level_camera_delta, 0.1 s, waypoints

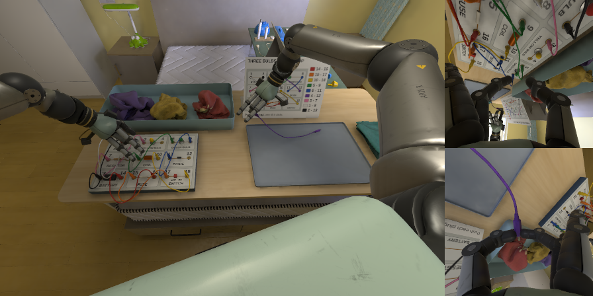R 134 520 562, -41 90 -15, -61 -40 -68, 5, tips 0 -13 128, 23 90 140, 0 9 131, -23 82 143. L -340 509 420, 44 87 25, -49 0 87, 23, tips 0 21 145, 23 -101 131, 0 -19 146, -23 -101 131. Base. Head -19 54. Camera 685, 0 81 58, 100 0 0

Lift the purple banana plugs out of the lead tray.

R485433486470541517495t500503498i500502499m500495498r500500500 L499500500500498500501t500500500i500497498m500499500r500497498 B500499501 E500500
